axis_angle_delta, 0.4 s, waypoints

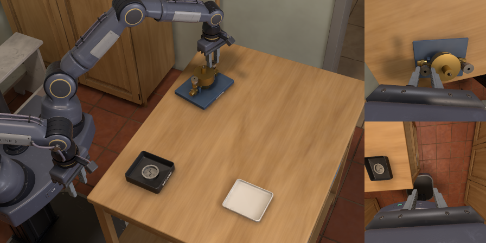R 364 -128 238, 0 0 -100, 0 -100 0, 40. L 419 634 101, 0 0 -100, -36 -93 0, 26. Base. Camera 1070 -698 1408, -35 57 -74, 89 46 -6

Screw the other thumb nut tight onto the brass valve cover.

right position: 0.0 0.0 0.0
left position: 0.0 0.0 0.0; rotation: 0.00 0.00 -1.00 55.4; gripper: 0.0
base: 0.0 0.0 0.0
